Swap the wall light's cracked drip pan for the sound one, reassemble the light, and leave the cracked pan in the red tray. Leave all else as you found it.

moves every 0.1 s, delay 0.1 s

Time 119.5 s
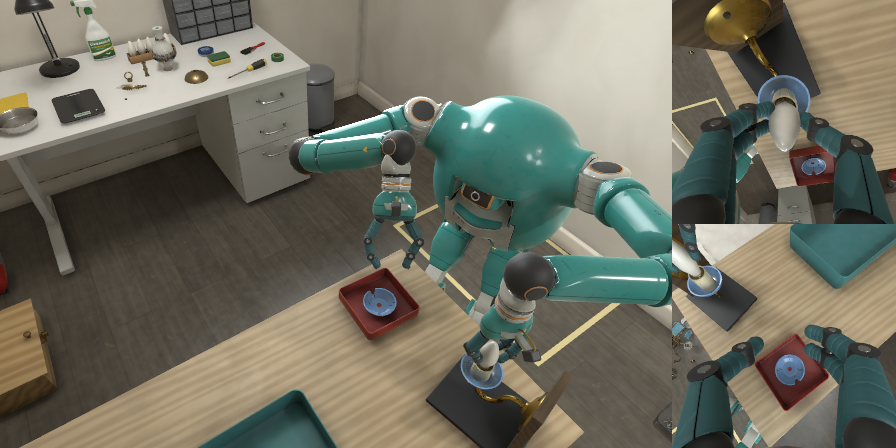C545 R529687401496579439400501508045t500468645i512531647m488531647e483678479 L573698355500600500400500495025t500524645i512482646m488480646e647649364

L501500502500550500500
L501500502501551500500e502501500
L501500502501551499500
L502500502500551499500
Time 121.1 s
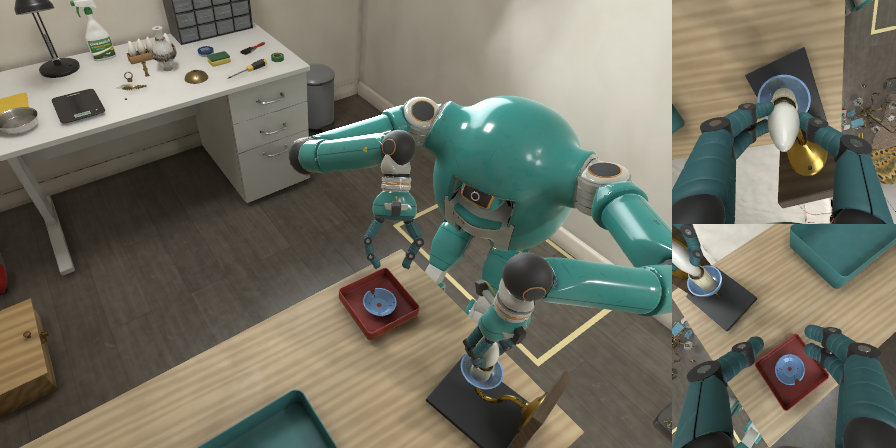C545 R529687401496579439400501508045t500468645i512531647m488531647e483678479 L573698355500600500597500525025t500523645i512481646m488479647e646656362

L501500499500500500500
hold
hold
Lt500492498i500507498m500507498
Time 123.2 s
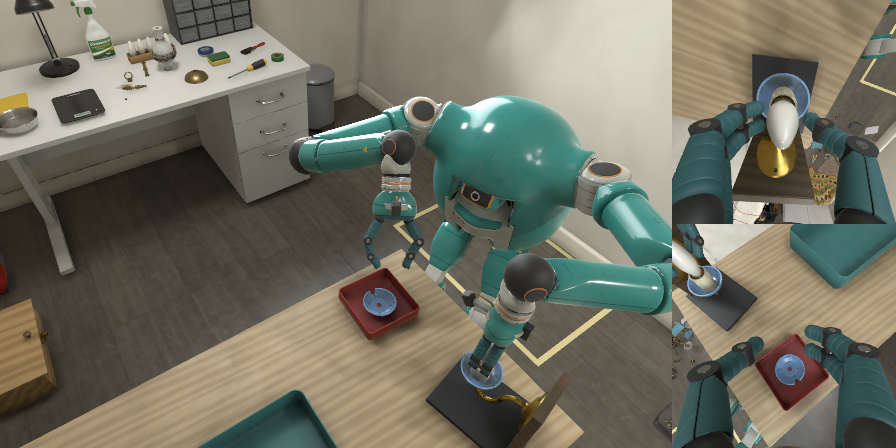C545 R529687401496579439400501508045t500468645i512531647m488531647e483678479 L574698355500600501551500586042t500530646i512471647m488471647e647654363

L500500501499449500500
L500500500500449500500
L500500500500450500500e501493502
L500500500499450500500
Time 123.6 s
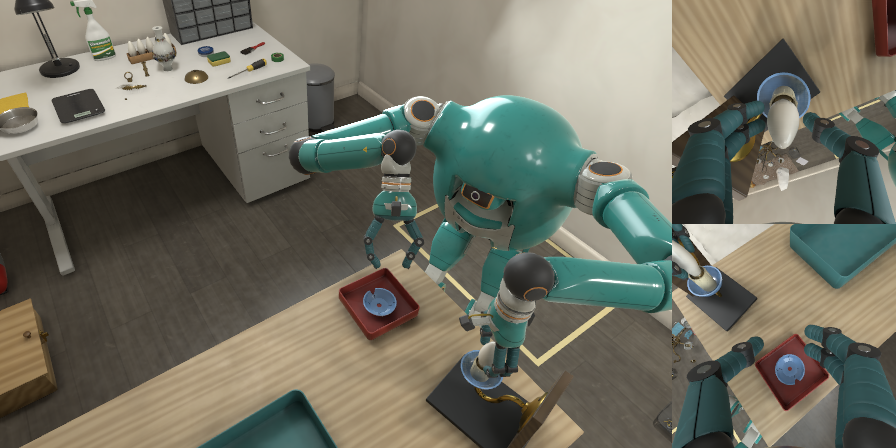C545 R529687401496579439400501508045t500468645i512531647m488531647e483679479 L574698355500600500476500597042t500530646i512471647m488471647e647652363

L500500500499450501500
L500499500500450501500
L501500500500450500500
L500500500500449500500
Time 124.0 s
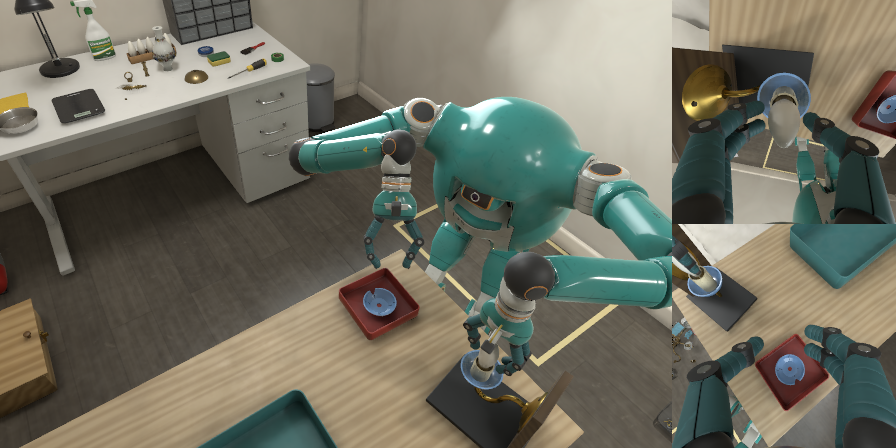C545 R529687401496579439400501508045t500468645i512531647m488531647e483679479 L574698355500600500416500554042t500530646i512471647m488471647e647651364

L500500500500449500500
L500500500500450500500e501492502
L500500500499450500500
L500500500499449500500
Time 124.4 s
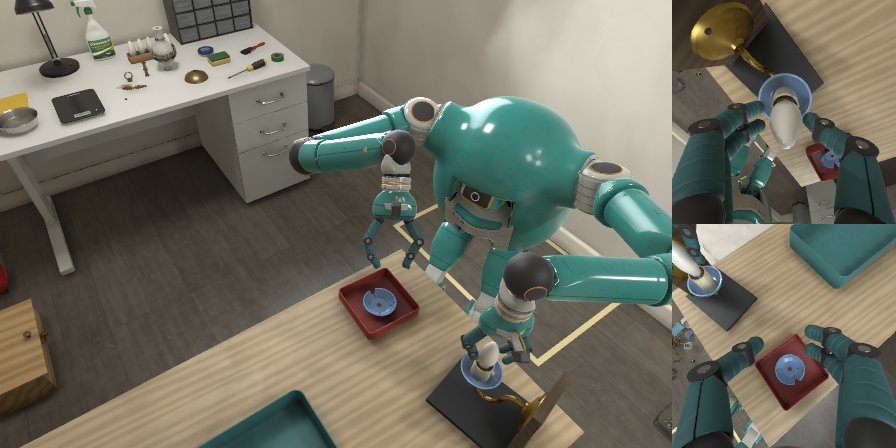C545 R529686401496579439400500508045t500468645i512531647m488531647e483678479 L574698355500600499402500479042t500530646i512471647m488471647e648648364

L500501500500449500500
L499499499500450500500
L500500500500450500500
L500500500500450500500
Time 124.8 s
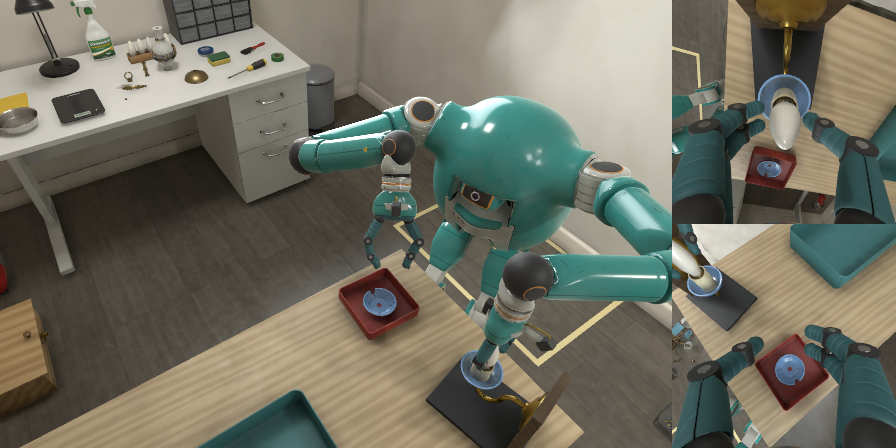C545 R529687401496579439400501508045t500468645i512531647m488531647e483678479 L574698355501600500444500417042t500530646i512471647m488471647e647647365

L500500500499450500500e501494502
L500500500499450500500
L500500500500461500500
L500500500500481500500
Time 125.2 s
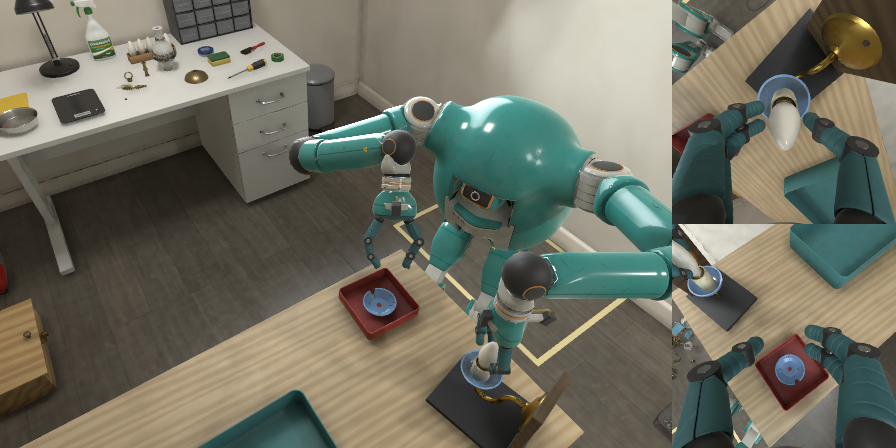C545 R529687402496579439400501508045t500468645i512531647m488531647e483678479 L574698355501600500511500401042t500530646i512471647m488471647e647645365

hold
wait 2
Lt500495500i500506500m500506500
hold
Lt500495500i500506500m500506500
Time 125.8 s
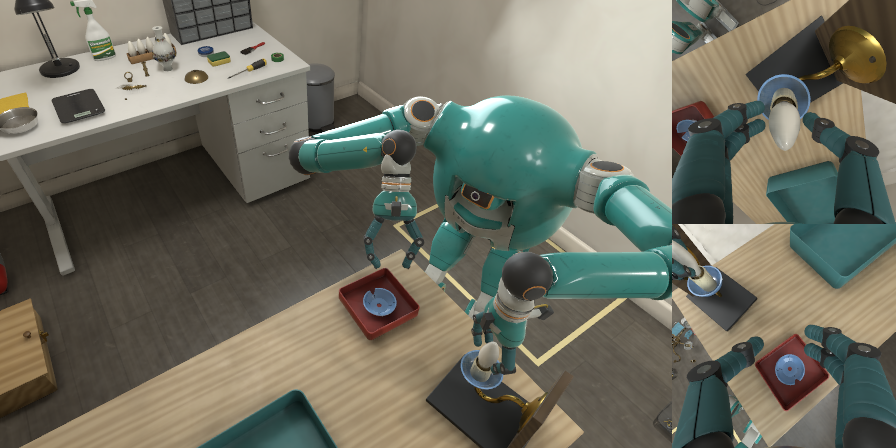C545 R529687401496579439400501508045t500468645i512531647m488531647e483678479 L574698355501600500515500401037t500528646i512473647m488474647e647645365

Lt500495500i500506500m500506500
Lt500499500i500506500m500506500
Li500506500m500506500
Li500506499m500501499
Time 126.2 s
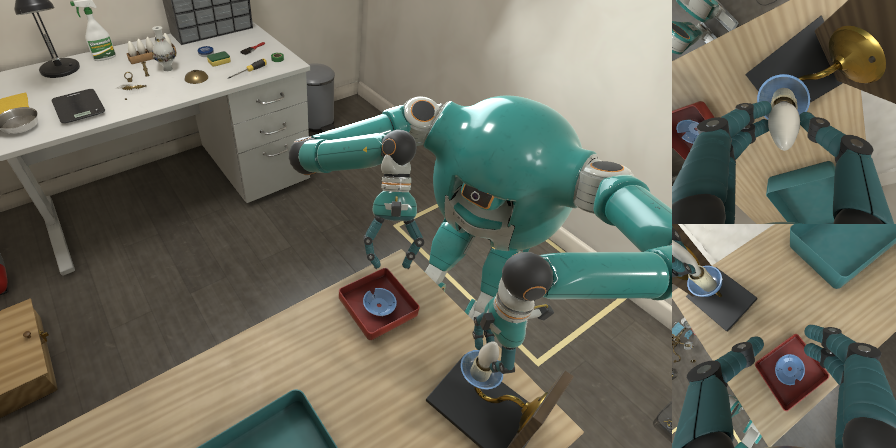C545 R529687401496579439400501508045t500468645i512531647m488531647e483678479 L574698355501600500515500401029t500526646i512480647m488479648e647645365

Lt500492498i500504499m500505498
Lt500485495i500507497m500509496
Lm500510497
L500500500500511500500t500487496i500508497
L500500500500532500500
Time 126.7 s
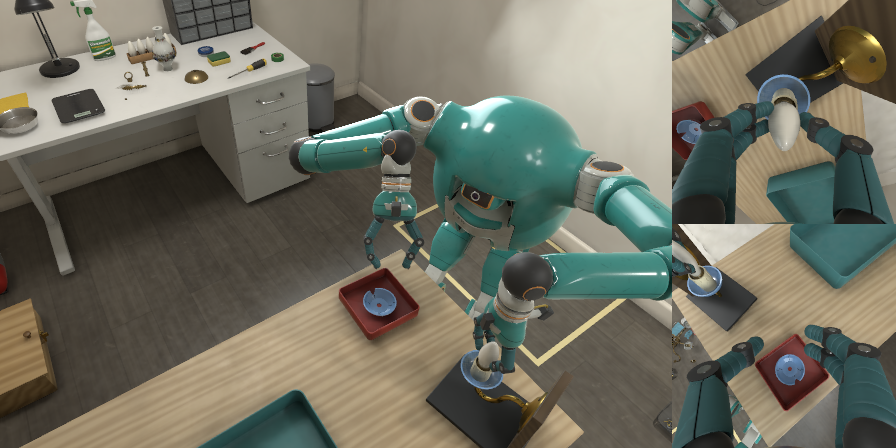C545 R529687401496579439400501508045t500468645i512531647m488531647e483678479 L574698355501600500508500400026t500524645i512481647m488480647e647645365

L500500500501546500500e500503499
L500500500501550500500
L500500501500551500500t500487496m500511497
L500500501500550500500t500485495i500510496m500512496
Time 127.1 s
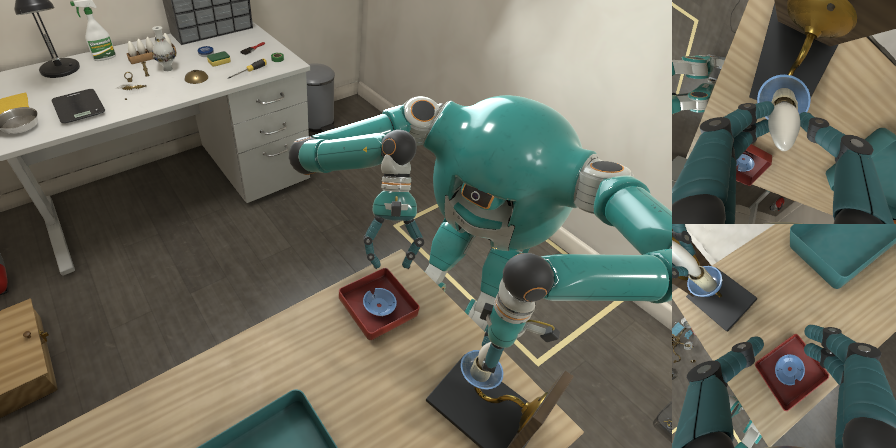C545 R529687401496579439400501508045t500468645i512531647m488531647e483678479 L574698355500600500439500421026t500524645i512481647m488480647e647647364

L500500501500550500500t500484494i500511496m500513496e500503499
L500500501500551500500t500483494i500511496
L500500501500551500500
L500500502501550499500
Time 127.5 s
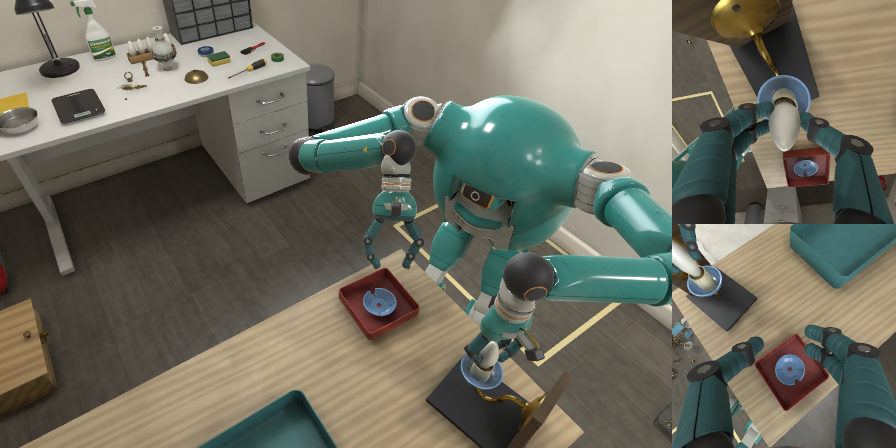C545 R529687401496579439400501508045t500468645i512531647m488531647e483678479 L573698355499600499401499485026t500524645i512482646m488480647e648649364

L500500502501550499500e500501500
L501500502500551500500
L501500502500551500500
L501500502501551499500
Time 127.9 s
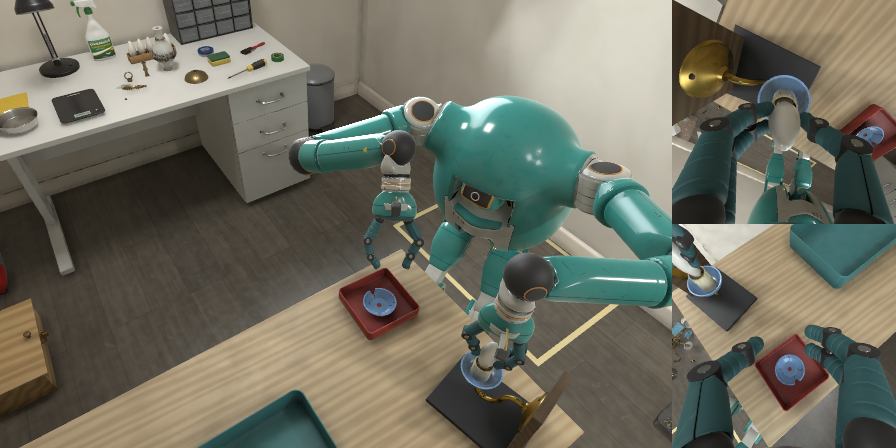C545 R529687401496579439400501508045t500468645i512531647m488531647e483678479 L573698355499600499418500558026t500524645i512481646m488480647e647651364

L501500502501551499500
L502500502500550500500
L502500502500550500500
L502500501500551499500e499500500
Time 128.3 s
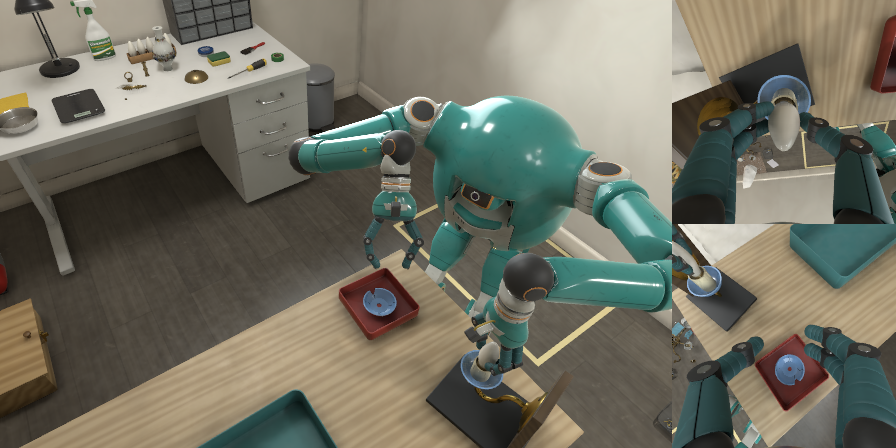C545 R529687401496579439400501508045t500468645i512531647m488531647e483678479 L573698355499600500481500598026t500523645i512481646m488480647e647653363

L502500501500551499500
L502500501501550499500
L502500500501550499500
L502500500500550500500
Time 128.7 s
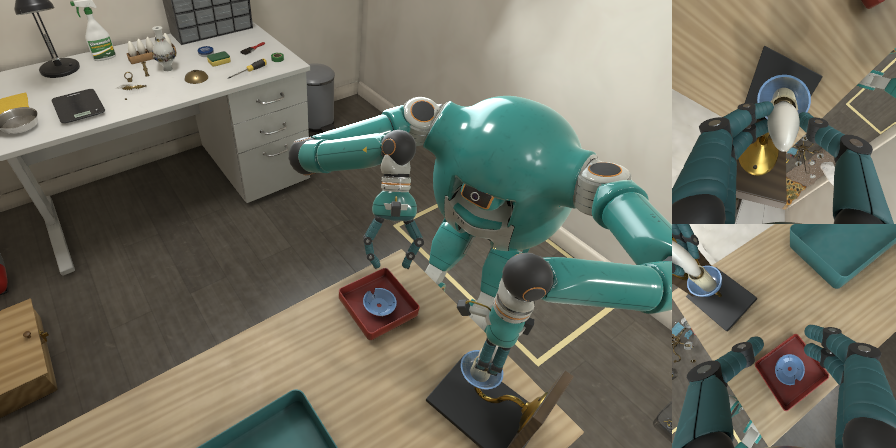C545 R529687401496579439400501508045t500468645i512531647m488531647e483678479 L573698355500600500555500583026t500523645i512481646m488479647e647654363

L502500500500550500500
L502500500500551499500e500501500
L502500500500539499500i500512496m500515495
L502500499501518499500
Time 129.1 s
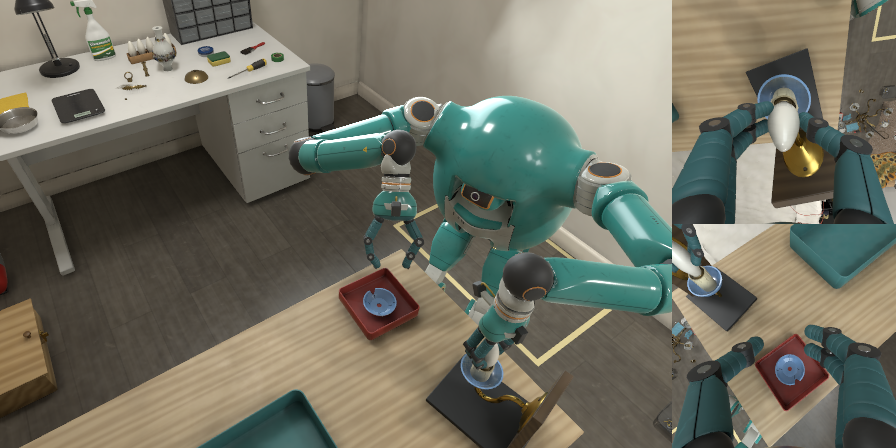C545 R529687401496579439400501508045t500468645i512531647m488531647e483678479 L573698355499600500596501528025t500523645i512481646m488479647e647655363

hold
L501500500500500500500
hold
hold
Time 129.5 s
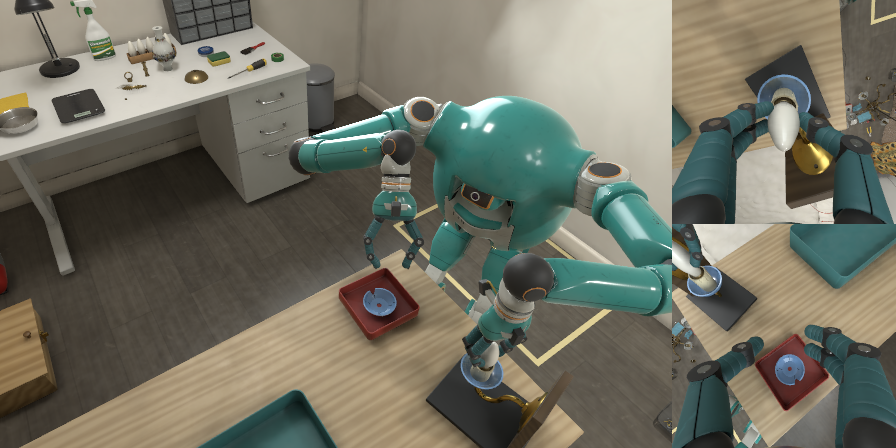C545 R529687401496579439400501508045t500468645i512531647m488531647e483678479 L573698355499600500597501524026t500523645i512481646m488479647e647655362

Lt500492498i500506498m500508498
Lt500501500i500501500m500501500
Lt500502500i500499500m500499500
Lt500503500i500497500m500497500
Lt500503500i500496500m500497500
Lt500505500i500492500m500493500
Lt500503500m500494499
